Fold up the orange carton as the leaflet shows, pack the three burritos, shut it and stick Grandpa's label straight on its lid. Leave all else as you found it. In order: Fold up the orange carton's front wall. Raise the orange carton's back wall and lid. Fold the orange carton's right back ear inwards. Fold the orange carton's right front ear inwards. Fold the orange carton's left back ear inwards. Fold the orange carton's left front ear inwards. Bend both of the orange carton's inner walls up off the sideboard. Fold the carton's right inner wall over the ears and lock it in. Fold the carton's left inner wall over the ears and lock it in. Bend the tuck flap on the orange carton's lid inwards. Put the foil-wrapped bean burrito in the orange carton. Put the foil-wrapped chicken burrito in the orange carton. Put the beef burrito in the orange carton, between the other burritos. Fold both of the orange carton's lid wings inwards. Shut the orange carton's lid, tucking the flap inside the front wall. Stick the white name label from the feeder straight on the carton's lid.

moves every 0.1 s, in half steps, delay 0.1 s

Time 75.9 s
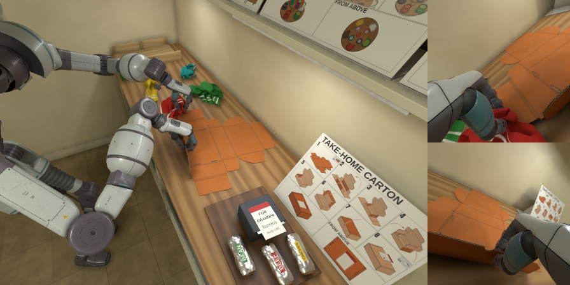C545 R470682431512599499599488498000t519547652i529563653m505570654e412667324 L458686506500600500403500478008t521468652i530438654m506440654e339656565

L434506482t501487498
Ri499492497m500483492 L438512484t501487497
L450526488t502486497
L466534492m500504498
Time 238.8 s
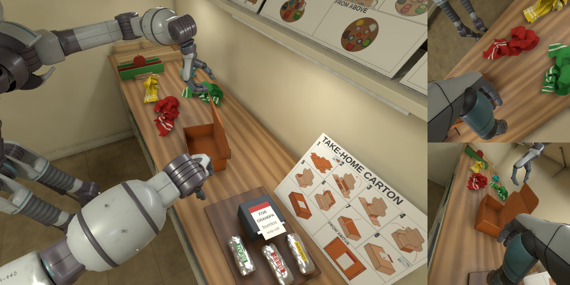C545 R493661367522597506509492599072t521512653i530604654m506604655e395618267 L492633484574564519559424528034t521470653i530415654m506415654e394599553

R500502500 L494498498
L496498498
hold
L500500500
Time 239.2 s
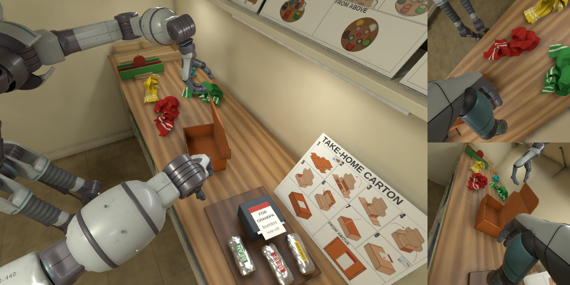C545 R493661367522597506509492599072t521512653i530604654m506604655e395618267 L491632483574564519559424528034t521470653i530415654m506415654e394599554

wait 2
B501498501
B502493505
B503486510
B505480514
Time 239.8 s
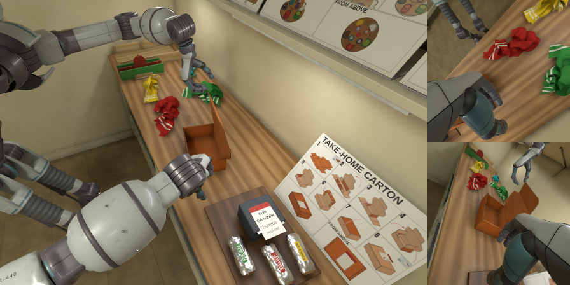C545 R494661367522597506508492599072t521512653i530604654m506604655e396618267 L491632484574564519559424528034t521470653i530415654m506415654e394599553

B507474518
B508469521
R502502498 B508466524
B509465525
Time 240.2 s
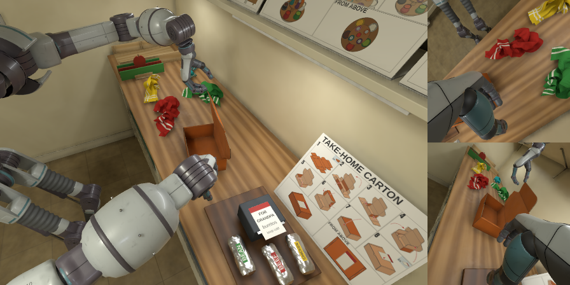C545 R499661367522597507503492600072t521512653i530604654m506604655e407618262 L491632483573564523557424531034t521470653i530415654m506415654e390599548

B509465525
B509466523
B508469521
L500500500 B507473519
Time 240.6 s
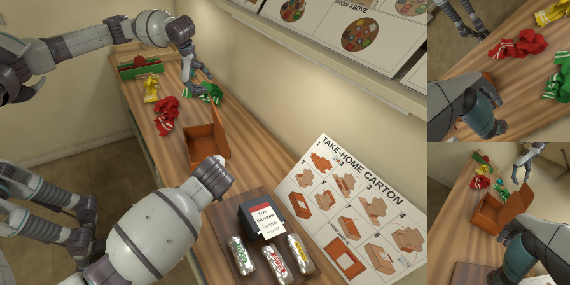C545 R507661366521597509496492600072t521512653i530604654m506604655e422618255 L490632482571564528555424535034t521470653i530415654m506415654e385599539

B505479515
B504485511
B502492506
hold
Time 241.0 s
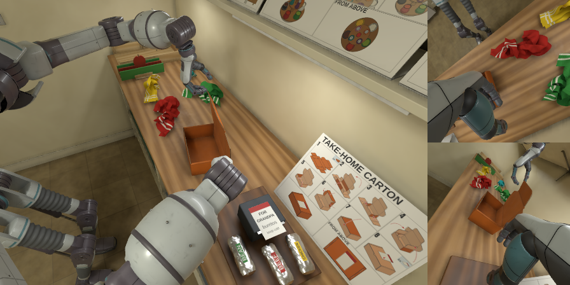C545 R512662366521597510492492599072t521512653i530604654m506604655e432618252 L490632480570564531553424537034t521470653i530415654m506415654e382599534

hold
hold
hold
hold
